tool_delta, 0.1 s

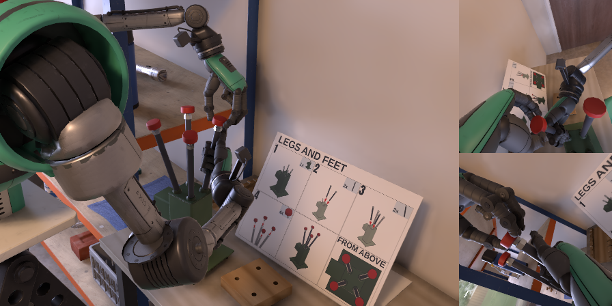R -78 579 1098, -81 -19 55, 53 14 83, 0, tips 64 98 77, 23 44 56, 5 45 53, -13 44 53, -28 41 61. L -15 505 1077, -21 98 -4, -91 -18 38, 25, tips 15 -27 124, 24 -68 125, 6 -68 125, -10 -41 57, -21 -41 52. Base. Camera 897, 1 48 88, 100 -1 0

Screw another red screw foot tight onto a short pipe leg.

R499500501500497500500t500498503i500502500m500502498r500502499l500500499 L501500500500500552499t500500499i499500500m499500500r500501501l500501501 B500500500
